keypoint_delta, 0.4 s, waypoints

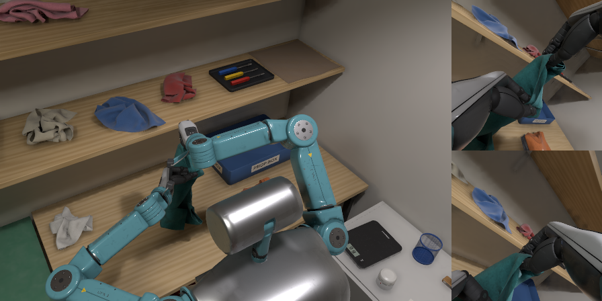R -98 824 1001, -14 85 51, -22 -52 82, 2, tips 11 34 125, 21 49 125, 2 52 127. L -73 918 956, 83 22 52, 53 0 -85, 0, tips 15 -38 126, 22 -51 126, 2 -48 126. Base. Camera 1311, 3 65 76, 100 -4 0

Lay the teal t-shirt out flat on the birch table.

R502500501497498503498503495t509541480i498479489m503484491 L498498500499503499499503499t505460480i497522488m503513493 B500500500
